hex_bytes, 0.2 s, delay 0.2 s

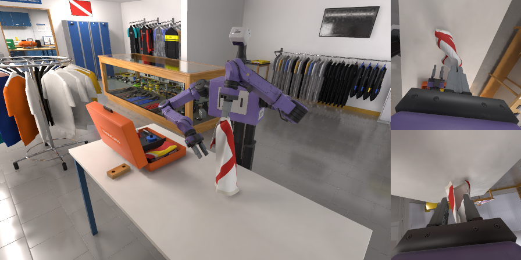R 56 626 1054, 51 63 -58, 75 0 66, 37. L 147 350 954, -15 97 -21, -61 -25 -75, 3. Base. Camera 776, 1 41 91, 100 -2 0

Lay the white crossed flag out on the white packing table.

81284690E87F77F86E9B48008087F57FB7F87F5FFF800800800
